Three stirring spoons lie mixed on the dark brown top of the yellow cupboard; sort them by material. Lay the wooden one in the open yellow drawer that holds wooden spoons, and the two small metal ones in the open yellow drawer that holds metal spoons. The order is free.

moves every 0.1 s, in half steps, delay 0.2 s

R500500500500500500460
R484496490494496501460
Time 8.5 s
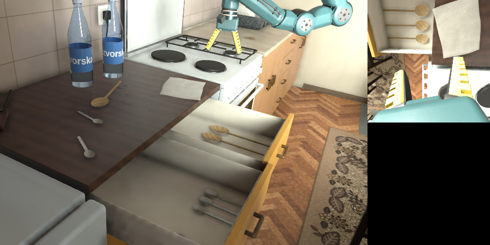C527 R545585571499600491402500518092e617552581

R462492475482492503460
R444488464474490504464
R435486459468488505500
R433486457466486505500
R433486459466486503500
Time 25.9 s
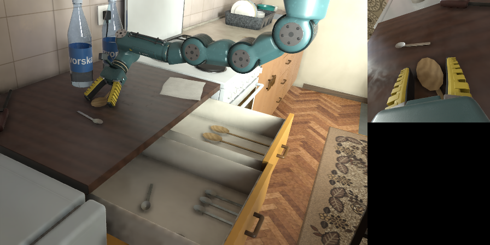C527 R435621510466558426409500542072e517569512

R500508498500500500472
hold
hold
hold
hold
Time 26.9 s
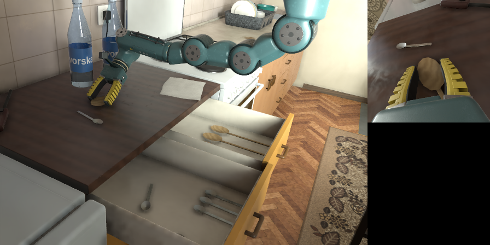C527 R436618510466558426409500542052e517569511

R513462494
hold
R500498500
hold
R500500500
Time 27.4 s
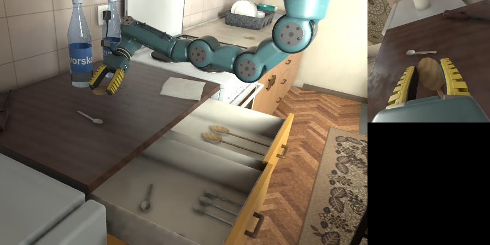C527 R438608509466558426409500542052e522569509

B500500499
B507500491
B520500477
B534500461
B546501448
B554504439
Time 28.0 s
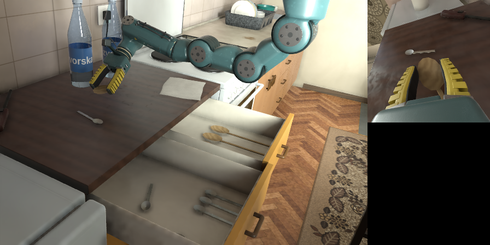C527 R438608510463558428411500545052e521569508

B558506434
B557509434
B552512438
B545512446
B534510458
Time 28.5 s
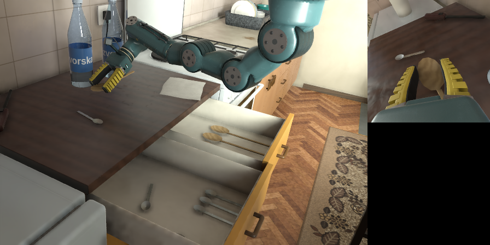C527 R435608515448558438423500564052e516569494

B521507474
B508503490
hold
hold
hold
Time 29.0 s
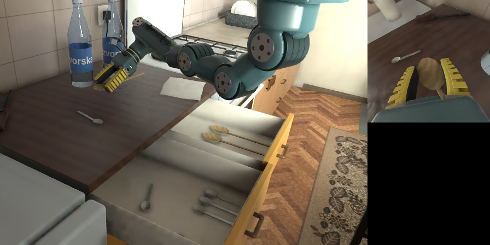C527 R438608517440558445433500574052e515569485

hold
hold
R539500504498508500500
R578502507496516499500
R602506503494520499500
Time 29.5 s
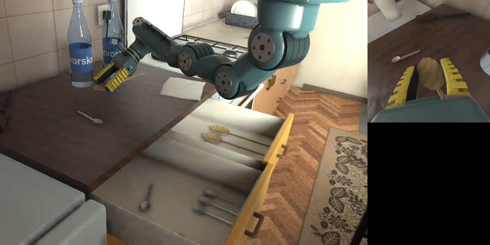C527 R438608517439558446433500574052e515569486

R599502500494522501500
R600502495496524501500
R603504489498526498500
R601504485498528500500
R599504483500528500500
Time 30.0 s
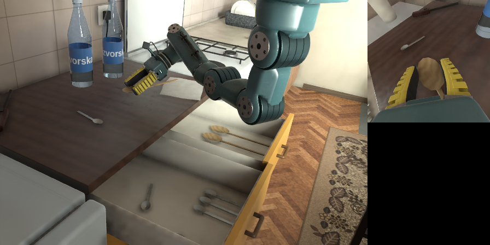C527 R466609518429557459451503587052e535581474

R600504479500528500500
R600504477502528500500
R599506475502530498500
R599508475502532498500
R596514476502534500500
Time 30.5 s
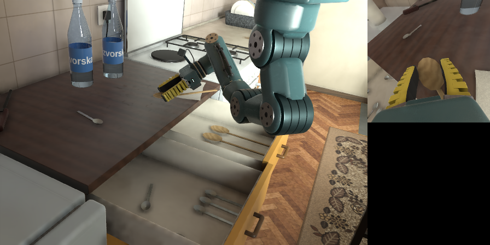C527 R493610512420557481478501598052e552587451

R592520478502534500500
R584528482502534498500
R573540487504536497500
R554558498502536500500
R533572507502536500500
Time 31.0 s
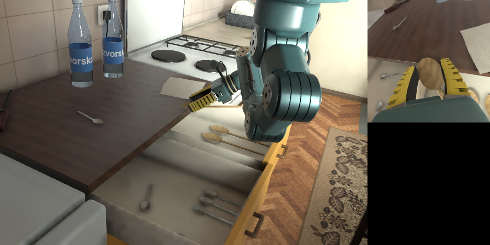C527 R518615507419559509511499599052e557587428

R510584515502536500500
R488590518500534500500
R469590523500532500500
R455586525500530500500
R457582521500524500500
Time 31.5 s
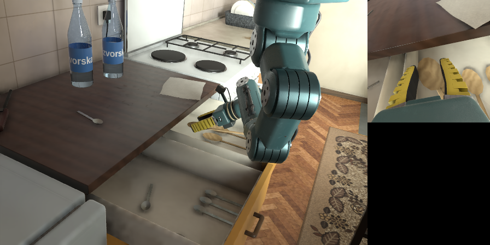C527 R522637510426558535542499591052e557593415

R464574515500518500500
R475558510500512500500
R486542504500506498500
R494528503
R498520502498502500518
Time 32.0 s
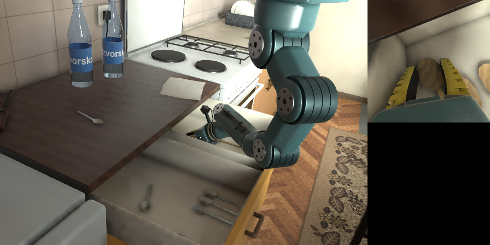C527 R513656514433558547557500582052e563598416

R500510500
hold
hold
hold
hold
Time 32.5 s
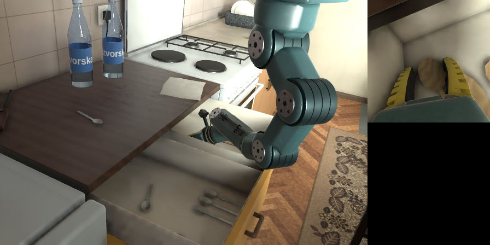C527 R512660514434558547558500582066e563599417

R510470499500496500500e499500492
R516434498500492500500
R523410495500484502500
R531404491500478502500
R537402491502472502500
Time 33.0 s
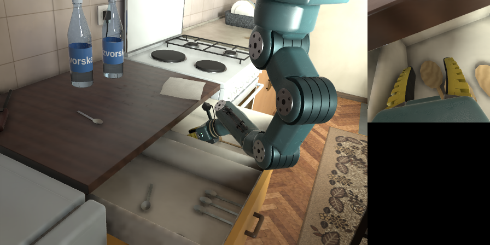C527 R514650514432558544554500584067e563598416

R534402487503468504495
R514402486501470504500
R489402481500472502500
R459410480500476500500
R434422479498480500500
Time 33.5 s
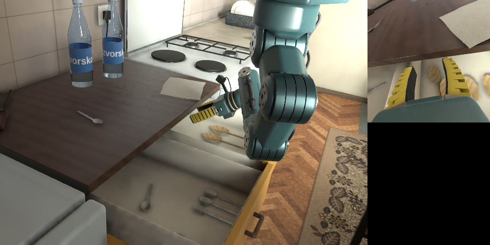C527 R521624511421556527532500595063e557595419

R420436479498486500500
R414446478500490500500
R409454475500492502500
R407462473500494502500
R407472469500496500500
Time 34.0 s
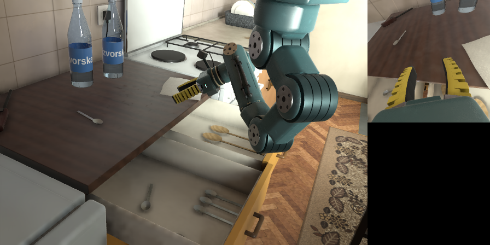C527 R501605505419557515518500598063e560592423

R406480463
R405490457
R406502453500500500500
R410512453
R412518452
